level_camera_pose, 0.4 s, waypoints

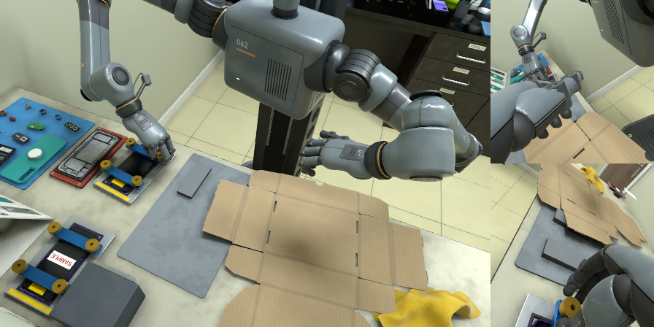R -198 645 558, 0 100 1, 77 0 -64, 27, tips 16 25 124, 25 68 124, 6 69 125, -13 42 57. L 211 513 413, 2 97 23, 88 9 -47, 0, tips 67 -95 79, 27 -81 105, 6 -85 111, -16 -79 106. Camera 1516, 4 77 64, 100 -5 0
R450661389500600501577500436027t500500500i500500500m500500500r500500500 L553628353502597523588509453000t500500500i500500500m500500500r500500500

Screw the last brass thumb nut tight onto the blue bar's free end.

R450661389501600501599499516029t500499500i500501500r500499507 Lt499500500m500500499r500501500
